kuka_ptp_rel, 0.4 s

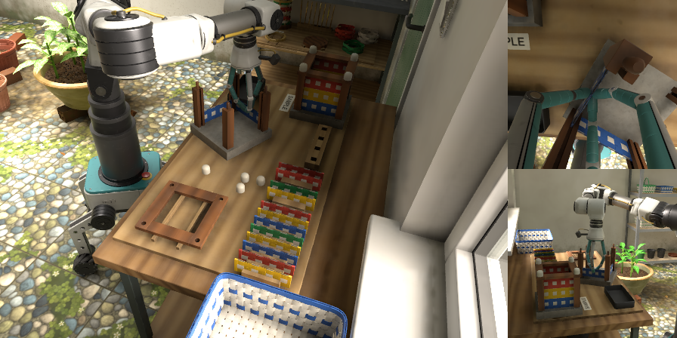R joints -27 105 38 120 -80 80 8, 443 -310 860, 8 4 -100, -85 -52 -9, 0, tips 0 -9 199, 4 3 199, -4 3 199. Torso joints 214. Base. Camera 247 -1252 1481, 17 73 -67, 98 -19 5

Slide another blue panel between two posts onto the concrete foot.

PTP_REL {A1 -0.02, A2 -0.02, A3 -0.15, A4 0.05, A5 -0.11, A6 -0.15, A7 0.02}
SET_thumb({thumb_x 0.0, thumb_y -5.8, thumb_z 2.0})
SET_index({index_x 8.0, index_y 4.5, index_z 3.8})
SET_middle({middle_x -8.2, middle_y 4.4, middle_z 3.8})
